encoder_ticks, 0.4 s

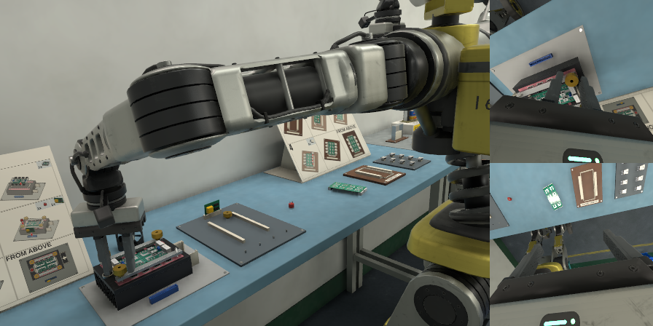R joints -6 120 33 123 -51 93 -136, 298 -286 362, 0 0 -100, 0 -100 0, 110. L joints 83 85 -101 90 89 -72 -32, 369 515 79, 0 0 -100, 59 81 0, 31. Torso joints 432. Base. Camera -232 709 428, 73 -62 -28, -66 -75 -7
1983,3411,2424,3445,1466,3110,505,110,2992,3016,900,3067,3065,1229,1688,31,432,0,0,2048

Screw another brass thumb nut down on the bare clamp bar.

1985,3412,2423,3444,1467,3110,504,110,3005,3015,890,3067,3065,1226,2322,31,432,0,0,2048
